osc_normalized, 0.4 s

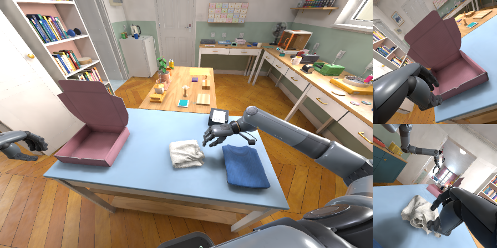R 477 -220 84, 8 48 -87, 15 86 49, 14, tips 17 25 124, 25 67 125, 6 44 75, -13 41 66. L 517 442 194, 10 -3 -99, -98 19 -10, 21, tips 17 -28 124, 25 -65 124, 6 -65 125, -14 -66 121. Base. Head -14 43. Camera 130 -20 578, 71 -18 -68, -25 -97 0

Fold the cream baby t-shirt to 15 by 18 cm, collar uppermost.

[-0.040, 0.029, -0.024, 0.000, 0.000, 0.000, 0.71, 0.000, 0.000, 0.000, 0.000, 0.000, 0.000, 0.000, 0.000, 0.000, 0.000, 0.000, 0.000, 0.000, 0.000, 0.000, 0.000, 0.000, 0.000, 0.55, 0.000, 0.000, 0.000, 0.000, 0.000, 0.000, 0.000, 0.000, 0.000, 0.000, 0.000, 0.000, 0.000, 0.000, 0.000, 0.000, 0.000]
